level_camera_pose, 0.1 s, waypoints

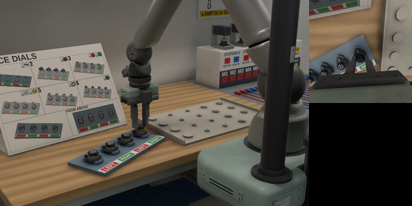R -46 451 1252, 0 100 0, 81 0 59, 27. Base. Camera 507, 0 29 96, 100 0 0
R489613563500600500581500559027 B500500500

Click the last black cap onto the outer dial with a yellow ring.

R488614563500600500581500559015
